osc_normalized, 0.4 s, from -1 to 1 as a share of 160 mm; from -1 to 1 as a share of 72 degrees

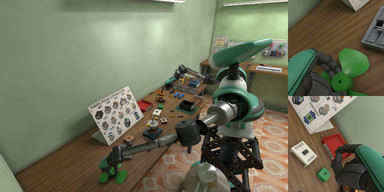R 492 -168 999, 0 -1 -100, 94 34 0, 0, tips 33 78 94, 29 110 121, 5 40 64, -10 37 58, -22 37 55. L 561 589 827, -5 -3 -100, -99 16 5, 31, tips 14 -21 124, 24 -69 126, 6 -66 125, -10 -43 55, -22 -42 51. Base. Camera 112 1028 1578, 42 -79 -44, -89 -45 -4

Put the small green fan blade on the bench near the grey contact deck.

[0.000, 0.000, 0.000, 0.000, 0.000, 0.000, 1.00, 0.000, 0.000, 0.000, 0.000, 0.000, 0.000, 0.000, 0.000, 0.000, 0.000, 0.000, 0.000, 0.000, 0.000, 0.000, 0.000, 0.000, 0.000, 0.000, 0.000, 0.000, 0.30, -0.012, 0.099, 0.019, 0.009, -0.070, 0.016, 0.000, -0.040, 0.012, 0.000, 0.000, 0.000, 0.000, 0.000, 0.000, 0.000, 0.000, 0.000]
